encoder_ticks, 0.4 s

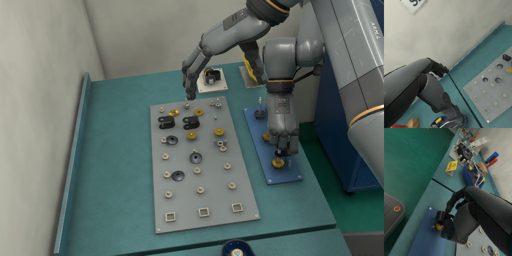R joints 27 56 -65 131 54 -51 -15, 357 -36 74, 0 -3 -100, 6 100 -3, 8, tips 17 28 108, 25 60 110, 6 45 64, -14 42 56. L joints 53 54 -40 137 49 -104 75, 497 92 369, 0 0 -100, -100 0 0, 96, tips 17 13 122, 29 -106 123, 6 -107 125, -18 -107 121. Torso joints 743. Camera 516 642 753, 7 -75 -66, -100 -1 -8
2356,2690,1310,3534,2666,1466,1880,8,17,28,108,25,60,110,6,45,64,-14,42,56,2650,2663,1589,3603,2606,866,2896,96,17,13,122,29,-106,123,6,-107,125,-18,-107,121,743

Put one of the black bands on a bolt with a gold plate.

2366,2682,1308,3513,2701,1463,1868,0,20,45,100,24,44,100,6,45,64,-13,42,57,2650,2663,1590,3604,2606,866,2897,96,17,13,122,29,-106,123,6,-107,125,-18,-107,121,743
